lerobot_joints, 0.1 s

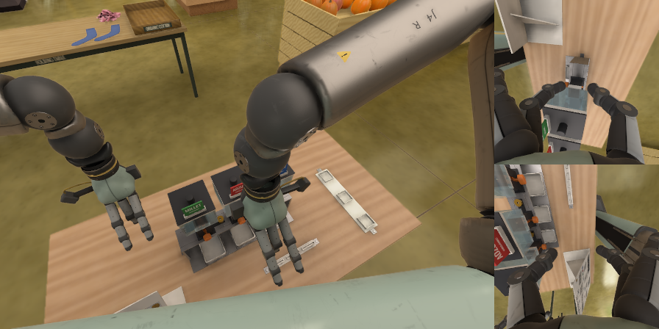R joints 118 19 -100 140 -66 24 13, 275 -58 422, -13 -3 -99, -93 -33 14, 61, tips 0 -40 145, 23 102 129, 0 39 147, -23 102 129. L joints 118 53 -122 128 -73 17 2, 384 247 371, -15 -5 -99, 93 34 -16, 34, tips 0 27 145, 23 -102 129, 0 -25 146, -23 -102 129. Torso joints 886. Base. Camera 128 -8 864, 59 -7 -80, -12 -99 0
{"right_j1.pos": 118.2, "right_j2.pos": 19.1, "right_j3.pos": -100.4, "right_j4.pos": 139.7, "right_j5.pos": -66.3, "right_j6.pos": 23.8, "right_j7.pos": 12.6, "right_grip.pos": 49, "right_thumb_x.pos": 0.0, "right_thumb_y.pos": -40.3, "right_thumb_z.pos": 144.9, "right_index_x.pos": 23.0, "right_index_y.pos": 102.5, "right_index_z.pos": 129.3, "right_middle_x.pos": 0.0, "right_middle_y.pos": 38.6, "right_middle_z.pos": 146.5, "right_ring_x.pos": -23.0, "right_ring_y.pos": 102.3, "right_ring_z.pos": 129.1, "left_j1.pos": 118.4, "left_j2.pos": 52.9, "left_j3.pos": -121.8, "left_j4.pos": 128.2, "left_j5.pos": -72.9, "left_j6.pos": 17.1, "left_j7.pos": 1.6, "left_grip.pos": 27, "left_thumb_x.pos": 0.0, "left_thumb_y.pos": 26.6, "left_thumb_z.pos": 144.7, "left_index_x.pos": 23.0, "left_index_y.pos": -102.3, "left_index_z.pos": 129.0, "left_middle_x.pos": 0.0, "left_middle_y.pos": -25.2, "left_middle_z.pos": 146.5, "left_ring_x.pos": -23.0, "left_ring_y.pos": -102.1, "left_ring_z.pos": 129.4, "t1.pos": 886.0, "forward.pos": 0.0, "left.pos": 0.0, "turn_left.pos": 0.0}

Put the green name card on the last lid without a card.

{"done": true}
